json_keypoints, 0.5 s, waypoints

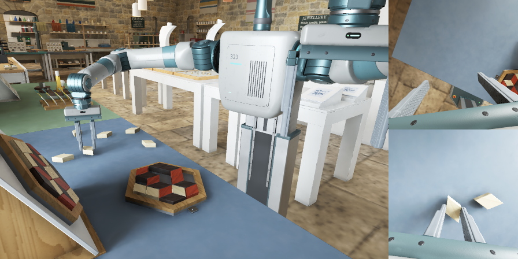R 509 -491 35, 0 0 -100, 87 -49 0, 38. L 507 379 316, 0 0 -100, 40 -92 0, 128. Base. Camera 956 476 458, -71 -62 -33, -66 75 2
{"right": {"points": [509.5, -490.7, 155.2, 484.3, -476.5, 35.2, 534.4, -504.9, 35.2]}, "left": {"points": [506.8, 379.1, 435.8, 536.3, 311.3, 315.8, 477.0, 446.9, 315.9]}, "base": [0.0, 0.0, 0.000]}

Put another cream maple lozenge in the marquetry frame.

{"right": {"points": [491.1, -391.8, 201.8, 468.4, -376.8, 81.8, 514.2, -406.7, 81.9]}, "left": {"points": [506.5, 379.3, 435.9, 536.1, 311.4, 315.9, 476.7, 447.0, 315.9]}}
